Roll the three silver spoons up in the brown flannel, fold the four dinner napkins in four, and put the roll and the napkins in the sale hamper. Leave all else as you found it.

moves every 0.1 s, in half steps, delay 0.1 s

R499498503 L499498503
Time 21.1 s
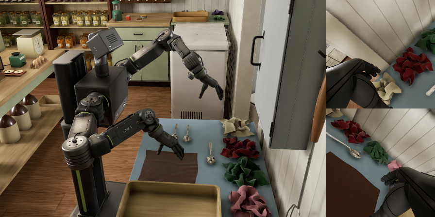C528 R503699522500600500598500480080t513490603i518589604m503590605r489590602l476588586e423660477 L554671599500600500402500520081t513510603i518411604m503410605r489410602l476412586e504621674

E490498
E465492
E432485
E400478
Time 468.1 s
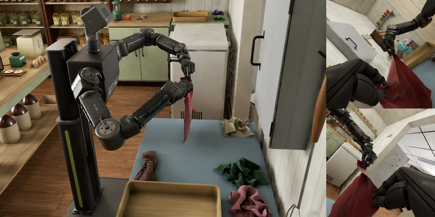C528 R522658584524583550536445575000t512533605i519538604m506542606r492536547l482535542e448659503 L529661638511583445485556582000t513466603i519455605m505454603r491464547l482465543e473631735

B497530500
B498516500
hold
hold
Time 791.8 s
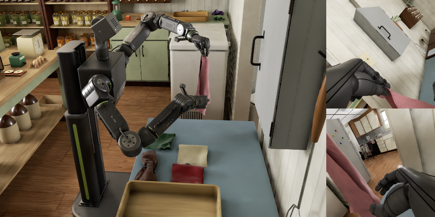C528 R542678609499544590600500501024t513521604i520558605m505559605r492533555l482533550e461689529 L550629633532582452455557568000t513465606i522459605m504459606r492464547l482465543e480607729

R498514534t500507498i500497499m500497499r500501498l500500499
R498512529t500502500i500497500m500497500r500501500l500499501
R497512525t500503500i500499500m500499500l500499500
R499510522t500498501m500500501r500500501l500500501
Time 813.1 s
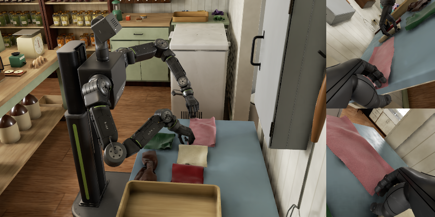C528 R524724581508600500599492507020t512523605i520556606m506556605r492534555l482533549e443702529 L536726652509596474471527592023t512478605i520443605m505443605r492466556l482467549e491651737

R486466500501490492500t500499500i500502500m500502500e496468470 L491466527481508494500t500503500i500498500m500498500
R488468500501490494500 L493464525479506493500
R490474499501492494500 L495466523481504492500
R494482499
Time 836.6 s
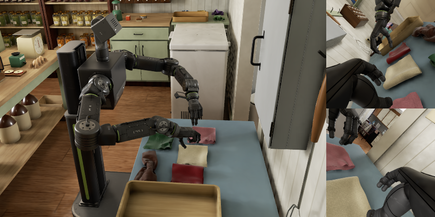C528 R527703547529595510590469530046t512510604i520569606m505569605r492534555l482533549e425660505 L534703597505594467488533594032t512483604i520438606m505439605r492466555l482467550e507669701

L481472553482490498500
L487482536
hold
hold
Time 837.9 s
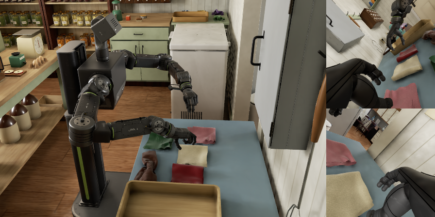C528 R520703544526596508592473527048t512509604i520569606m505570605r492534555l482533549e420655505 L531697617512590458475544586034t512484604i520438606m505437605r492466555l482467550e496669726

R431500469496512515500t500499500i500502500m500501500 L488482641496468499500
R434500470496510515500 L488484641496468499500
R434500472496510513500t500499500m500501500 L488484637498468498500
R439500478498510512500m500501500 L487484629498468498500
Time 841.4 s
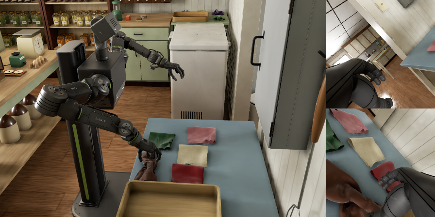C528 R480710530500600500600500506055t513506604i520575606m505573605r492534555l482533549e396627512 L520688702545587478422550538034t512484604i520438606m505437605r492466555l482467550e424641762

R498528500t500499500i500497500m500499500r500500501
R498530500t500501500m500498500
R498534498500498500500t500504500r500501500
R500534498500496500500t500509499i500496500m500496499r500500498l500500498
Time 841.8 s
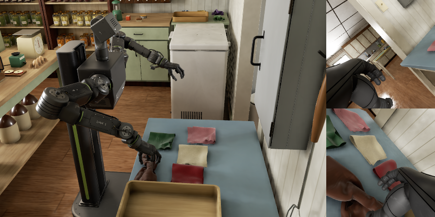C528 R480714530500600500600500507052t513508604i520573605m505572605r492534556l482532550e397630511 L520688702545587478422550538034t512484604i520438606m505437605r492466555l482467550e424641762

R500536498t500501500i500499500m500499500r500500499l500501500
R500534498t500504500i500497500m500496500r500500499l500500499
R500532498500498500500t500497501i500499500m500500501r500500501l500500501
R500528498t500499500i500498500m500499500
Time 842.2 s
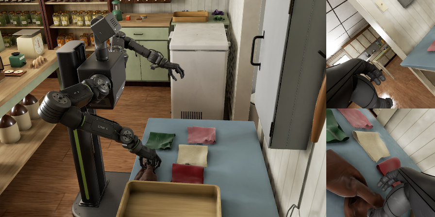C528 R480720530500600500600500509044t513512604i520570605m505569605r492534555l482533550e398633509 L520688702545587478422550538034t512484604i520438606m505437605r492466555l482467550e424641762

R500522498
R498518498
hold
hold
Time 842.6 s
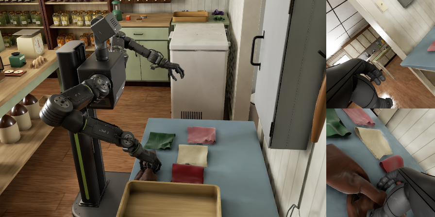C528 R480724530500600500600500509044t513511604i520568605m505568605r492534556l482533550e400636508 L521688702545587478422550538034t512484604i520438606m505437605r492466555l482467550e424641762

hold
hold
Rt500503500i500497500m500497500
Rt500505500i500495500m500495500
Ri500495500m500495500
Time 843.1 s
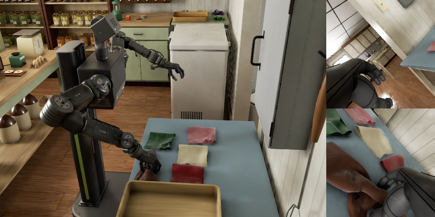C528 R480725530500600500600500509041t513512604i520567606m505567605r492534556l482533550e400636508 L521688702545587478422550538034t512484604i520438606m505437605r492466555l482467550e424641762

Rt500504500i500495500m500495500
Rt500504500i500494500m500495500
Rt500504500i500494500m500495500
Rt500504500i500494500m500495500
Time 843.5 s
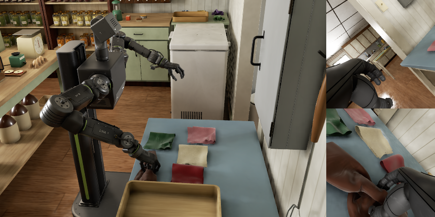C528 R480725530500600500600500509030t513518604i520560606m505560605r492534556l482533550e400636508 L521688702545587478422550538034t512484604i520438606m505437605r492466555l482467550e424641762

Rt500504500i500494500m500495500
Rt500504500i500494500m500495500
Rt500504500i500494500m500495500
Rt500504500i500494500m500495500
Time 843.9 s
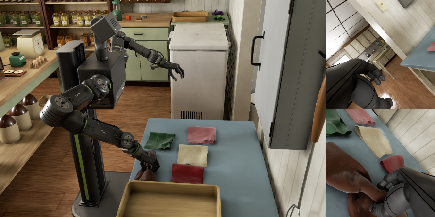C528 R480725530500600500600500509019t513522604i520553606m505554605r492534556l482533550e400636508 L521688702545587478422550538034t512484604i520438606m505437605r492466555l482467550e424641762

Rt500504500i500494500m500495500
Rt500505500i500494500m500495500
Rt500505500i500493500m500495500
Rt500505500i500493499m500495500
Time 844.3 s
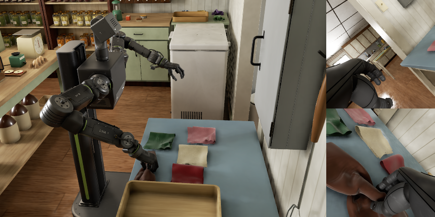C528 R480725530500600500600500509009t513526605i520547606m505548605r492534556l482533550e400636508 L521688702545587478422550538034t512484604i520438606m505437605r492466555l482467550e424641762

Rt500507500i499492498m500495500
Rm500494500
Rt500504499i499496499m500494500
Rt500508498i498496499m500497499
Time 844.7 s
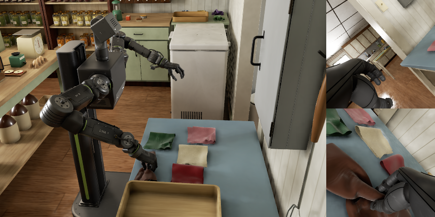C528 R480725530500600500600500509005t512525606i521543606m505544607r492534556l482533550e400636508 L520688702545587478422550538034t512484604i520438606m505437605r492466555l482467550e424641762

Rt501519495i497492497m499493496r500500499l500500499
Rt503529490i495487495m499489493r500500497l500500498
Rt504535485i494484493m498486491l501500498
Rl501500498
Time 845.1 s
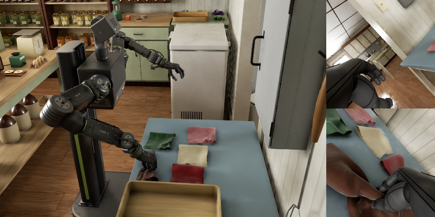C528 R480725530500600500600500509000t512530605i520540605m503541605r492534554l482533549e400637508 L521688702545587478422550538034t512484604i520438606m505437605r492466555l482467550e424641762

Rr500500498l501500498
Rr500500498
Rr500500498l500500498
Rr500500498l500500498
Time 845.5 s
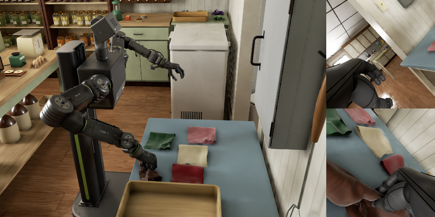C528 R480725530500600500600500509000t512531605i521539605m506541605r492534551l483533547e400637508 L521688702545587478422550538034t512484604i520438606m505437605r492466555l482467550e424641762

Rr500500498
Rr500500498l500500498
Rr500501498l500501498
hold
hold
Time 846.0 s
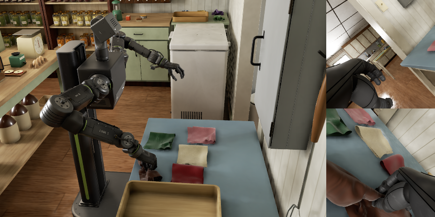C528 R480725530500600500600500509000t512531605i521539605m506541605r492534548l482533544e400637508 L521688702545587478422550538034t512484604i520438606m505437605r492466555l482467550e424641762

Rr499501499l500501499
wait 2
R500496502r500501499l500501500
R500494502
R500490500
R498486500
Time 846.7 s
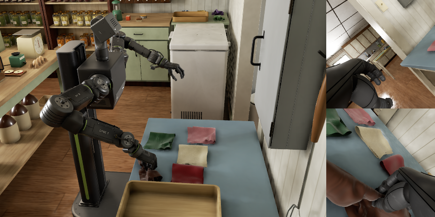C528 R480724530500600500600500509000t512531605i521539605m506541605r492536547l482535543e400636508 L521688702545587478422550538034t512484604i520438606m505437605r492466555l482467550e424641762

R498482500m498487492
R498480500500498500500
R498480500
R500480500
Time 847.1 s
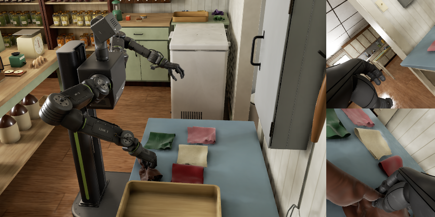C528 R480722530500600500600500509000t512531605i521539605m505541605r492536547l482535543e399635509 L521688702545587478422550538034t512484604i520438606m505437605r492466555l482467550e424641762

R500482500
R500482500
R498484500
R498488502
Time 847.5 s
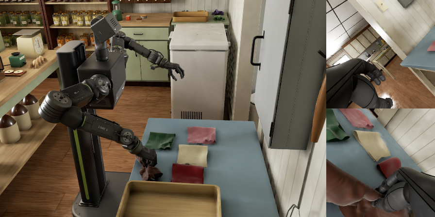C528 R480719529500600500599500510000t512531605i521539605m505541605r492536547l482535543e399633509 L521688702545587478422550538034t512484604i520438606m505437605r492466555l482467550e424641762

R498492502
hold
hold
hold
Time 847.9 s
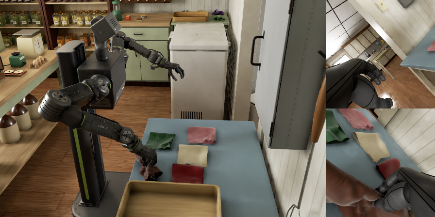C528 R480718530500600500599500510000t512531605i521539605m505541605r492536547l482535543e399632510 L521688702545587478422550538034t512484604i520438606m505437605r492466555l482467550e424641762

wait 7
Re508488501
Re518478502
Re527468503
Re529464504
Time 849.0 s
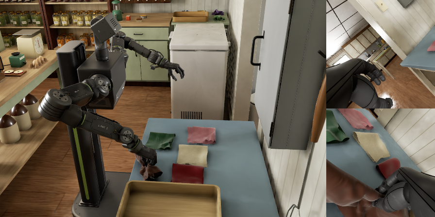C528 R480718530500600500600500510000t512531605i521539605m505541605r492536547l482535543e399630510 L520688702545587478422550538034t512484604i520438606m505437605r492466555l482467550e424641762

Re529466504
R500492500
R500486500500502500500
R502478500
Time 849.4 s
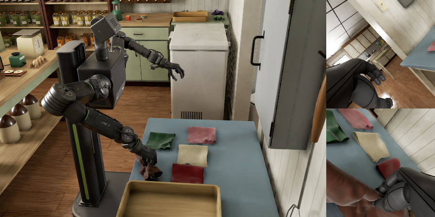C528 R480718530500600500600500510000t512531605i521539605m505541605r492536547l482535543e404625510 L521688702545587478422550538034t512484604i520438606m505437605r492466555l482467550e424641762

R502472500500504500500
R504468497500506500500
R503464496500506500500
R505462495500508500500
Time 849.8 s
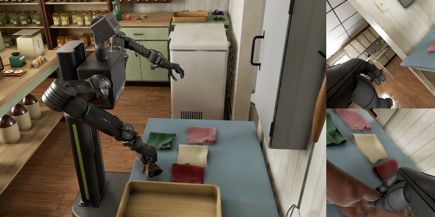C528 R481715529500600500600500508000t512531605i521539605m505541605r492536547l482535543e404621512 L521688702545587478422550538034t512484604i520438606m505437605r492466555l482467550e424641762

R505462495500508500500
R508462497500510500500
R510464497500510500500
R511466494498512500500
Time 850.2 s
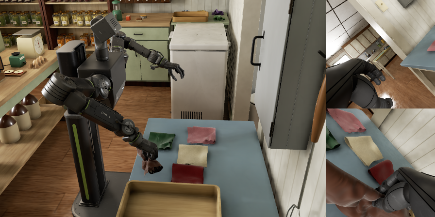C528 R482709529500600500600500504000t512531605i521539605m505541605r492536547l482535543e404616514 L521688702545587478422550538034t512484604i520438606m505437605r492466555l482467550e424641762

R515466492496514501500
R523466491496520501500
R529466488494524501500
R535466487492530501500
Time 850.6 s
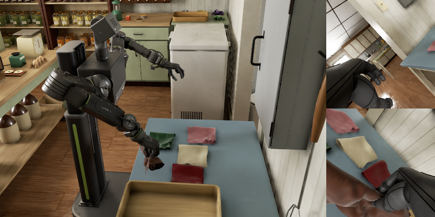C528 R484704528499600499600501497000t512531605i521539605m505541605r492536547l482535543e404613516 L521688702545587478422550538034t512484604i520438606m505437605r492466555l482467550e424641762

R540466485490532503500e521516487
R544466484488534504500e528524482
R546468482486536504500e536528479
R546470484486536502500e539538477
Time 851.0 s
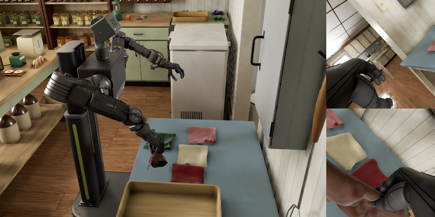C528 R490699525497600495598502481000t512531605i521539605m505541605r492536547l482535543e407616514 L520688702545587478422550538034t512484604i520438606m505437605r492466555l482467550e424641762

R546470484486536502500e543542476
R542472484488534502500
R539476487490530501500
R531480490492526501500
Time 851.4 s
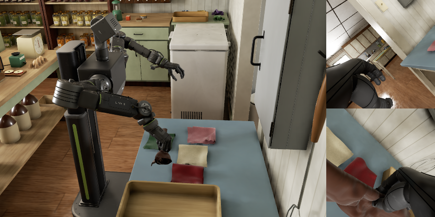C528 R497695522494599489593501463000t512531605i521539605m505541605r492536547l482535543e413621510 L521688702545587478422550538034t512484604i520438606m505437605r492466555l482467550e424641762

R525484491492520501500
R515490494494514501500
hold
hold
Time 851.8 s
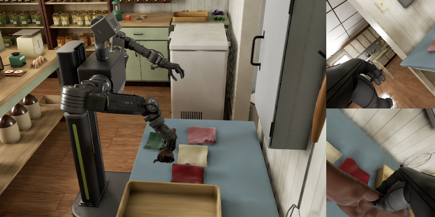C528 R502693521491599485588501452000t512531605i521539605m505541605r492536547l482535543e419625509 L521688702545587478422550538034t512484604i520438606m505437605r492466555l482467550e424641762

hold
hold
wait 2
B500499500
B500498501
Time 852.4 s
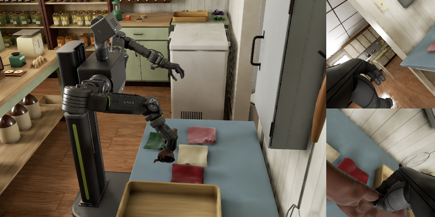C528 R502693521491598485587500451000t512531605i521539605m505541605r492536547l482535543e420625509 L521688702545587478422550538034t512484604i520438606m505437605r492466555l482467550e424641762

B500496501
B499495502
B499493502
B499492503
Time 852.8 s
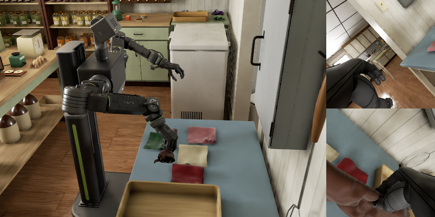C528 R502693520491598485587500451000t512531605i521539605m505541605r492536547l482535543e420625507 L520688701545587478422550538034t512484604i520438606m505437605r492466555l482467550e423641760

B500491503
B500491503
B499490503
B499489504
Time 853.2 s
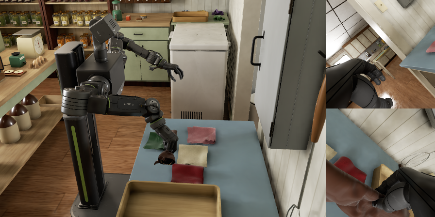C528 R503693517491598485587500452000t512531605i521539605m505541605r492536547l482535543e420625504 L519688698545587478422550537034t512484604i520438606m505437605r492466555l482467550e422641757

B499489504
B499489504
B499490503
B499490503
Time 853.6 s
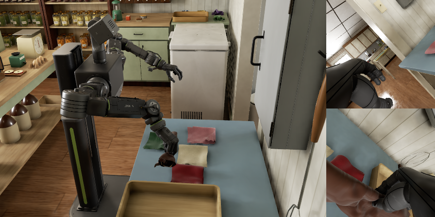C528 R503693513491598485588500453000t512531605i521539605m505541605r492536547l482535543e421625500 L517688695545587479421550537034t512484604i520438606m505437605r492466555l482467550e419641753

B499491503
B499491503
B500493502
B500494502
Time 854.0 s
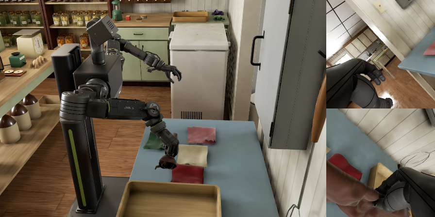C528 R503693510492598485588500453000t512531605i521539605m505541605r492536547l482535543e421625496 L516688692545587479421550536034t512484604i520438606m505437605r492466555l482467550e417641749

B500496501
hold
B500499500
hold
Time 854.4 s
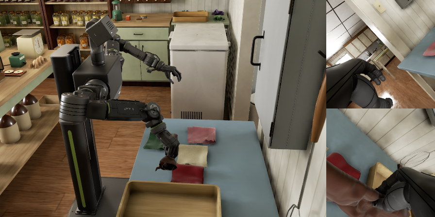C528 R503693509492598485589500454000t512531605i521539605m505541605r492536547l482535543e421625494 L515688691545587479421550536034t512484604i520438606m505437605r492466555l482467550e417641747

B500498501
B499496502
B499494502
B499493502
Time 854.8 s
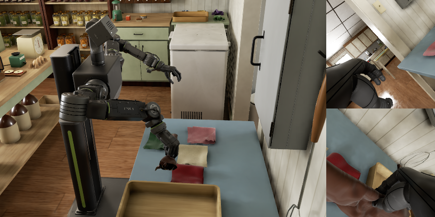C528 R503693509492598484589500454000t512531605i521539605m505541605r492536547l482535543e421625493 L515688690545587479421550535034t512484604i520438606m505437605r492466555l482467550e416641746

B500492502
B500491503
B499491503
B499490504
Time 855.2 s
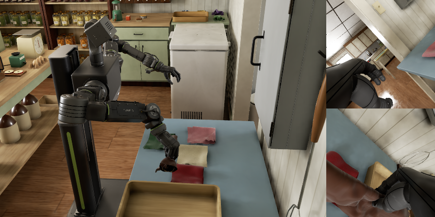C528 R504693506492598484589500454000t512531605i521539605m505541605r492536547l482535543e422625490 L514688688545587480421550535034t512484604i520438606m505437605r492466555l482467550e415641743

B499489504
B499489504
B499490503
B499490503
